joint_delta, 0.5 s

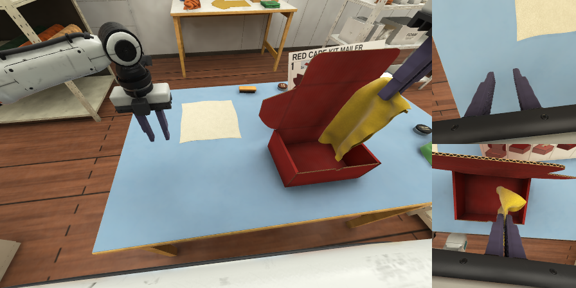R joints 132 70 -106 97 -75 110 -151, 409 -418 286, 4 -2 -100, -3 -100 1, 4. L joints 91 32 -88 92 91 -93 62, 490 138 113, 0 0 -100, 4 -100 0, 36. Torso joints 325. Base. Head -6 52. Camera 145 -7 488, 62 -6 -78, -10 -100 0

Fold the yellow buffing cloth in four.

R534501521438456553467497 B500500500
